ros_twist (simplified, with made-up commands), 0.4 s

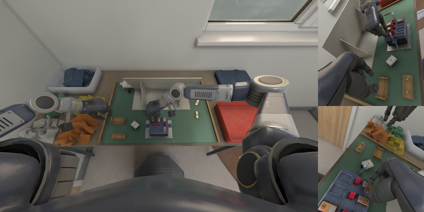R 367 38 903, -16 4 -99, 4 100 4, 3, tips 15 33 124, 16 58 126, 7 45 65, -10 41 58, -22 41 53. L 339 267 987, 0 0 -100, -57 82 0, 9, tips 15 -29 125, 15 -64 126, 6 -43 74, -10 -41 66, -21 -39 60. Base. Head 0 58. Camera 102 1 1472, 53 0 -85, 0 -100 0

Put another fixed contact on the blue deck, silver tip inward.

right_twist: {linear: {x: 0.001, y: -0.001, z: -0.007}, angular: {x: 0.00, y: 0.00, z: 0.00}}
right_gripper: {position: 0.000}
right_thumb: {thumb_x: 0.003, thumb_y: -0.002, thumb_z: 0.000}
right_index: {index_x: 0.000, index_y: 0.004, index_z: 0.000}
right_middle: {middle_x: 0.000, middle_y: 0.000, middle_z: 0.000}
right_ring: {ring_x: 0.000, ring_y: 0.000, ring_z: 0.000}
right_little: {little_x: 0.000, little_y: 0.000, little_z: 0.000}
left_twist: {linear: {x: 0.000, y: 0.000, z: 0.000}, angular: {x: 0.00, y: 0.00, z: 0.00}}
left_gripper: {position: 0.009}
left_thumb: {thumb_x: 0.000, thumb_y: 0.000, thumb_z: 0.000}
left_index: {index_x: 0.000, index_y: 0.000, index_z: 0.000}
left_middle: {middle_x: 0.000, middle_y: 0.000, middle_z: 0.000}
left_ring: {ring_x: 0.000, ring_y: 0.000, ring_z: 0.000}
left_little: {little_x: 0.000, little_y: 0.000, little_z: 0.000}
cmd_vel: {linear: {x: 0.000, y: 0.000}, angular: {z: 0.000}}
head: {pan: 0.00, tilt: 0.00}
